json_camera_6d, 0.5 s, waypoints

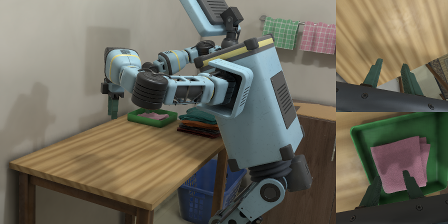R -91 -14 2296, -1 91 41, 43 -36 83, 44. L -203 6 1647, -8 96 26, 36 27 -89, 39. Base. Camera 1461, 8 -96 -26
{"right": {"position": [-0.091, -0.014, 2.296], "rotation": [-0.901, -0.186, 0.391, 0.433, -0.361, 0.826], "gripper": 0.044}, "left": {"position": [-0.203, 0.006, 1.647], "rotation": [0.928, -0.017, 0.372, 0.363, 0.270, -0.892], "gripper": 0.039}, "base": [0.000, 0.000, 0.000]}

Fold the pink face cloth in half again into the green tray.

{"right": {"position": [-0.085, -0.068, 2.275], "rotation": [-0.898, -0.189, 0.397, 0.437, -0.275, 0.856], "gripper": 0.063}, "left": {"position": [-0.203, 0.006, 1.647], "rotation": [0.928, -0.017, 0.372, 0.363, 0.270, -0.892], "gripper": 0.039}, "base": [0.000, 0.000, 0.000]}
